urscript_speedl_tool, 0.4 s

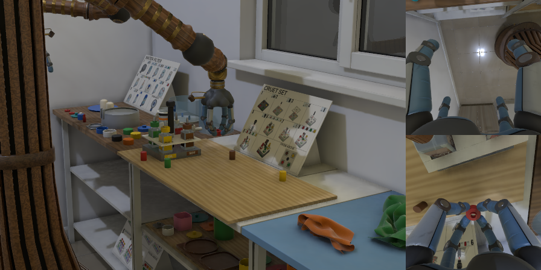R 60 613 2420, 1 100 0, 50 -1 86, 29, tips 0 -25 178, 25 0 177, 0 24 177, -24 0 177. L -772 389 2687, 0 100 0, 94 0 -33, 195, tips 0 110 179, 110 0 179, 0 -110 179, -110 0 179. Base. Camera 698, 0 25 97, 100 0 0

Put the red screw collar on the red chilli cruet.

speedl(in_tool([0.116, -0.078, -0.171, 0.01, 0.01, 0.36]), a=5) # right
rq_move(237) # right
set_thumb([0.000, 0.000, 0.000]) # right
set_index([0.000, 0.000, 0.000]) # right
set_middle([0.000, 0.000, 0.000]) # right
set_ring([0.000, 0.000, 0.000]) # right
speedl(in_tool([0.000, 0.000, 0.000, 0.00, 0.00, 0.00]), a=5) # left
rq_move(0) # left
set_thumb([0.000, 0.000, 0.000]) # left
set_index([0.000, 0.000, 0.000]) # left
set_middle([0.000, 0.000, 0.000]) # left
set_ring([0.000, 0.000, 0.000]) # left
set_base([0.000, 0.000, 0.000])
